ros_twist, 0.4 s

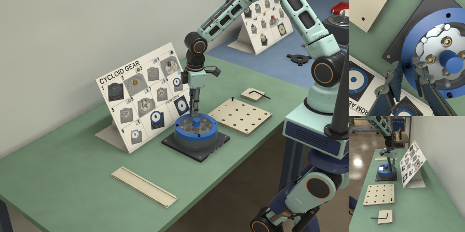R 448 227 84, 0 0 -100, -81 59 0, 19. Base. Camera -506 1442 1064, 55 -63 -55, -76 -65 0

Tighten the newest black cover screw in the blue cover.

twist: {linear: {x: 0.000, y: 0.000, z: 0.001}, angular: {x: 0.01, y: 0.01, z: 0.01}}
gripper: {position: 0.000}
cmd_vel: {linear: {x: 0.000, y: 0.000}, angular: {z: 0.000}}
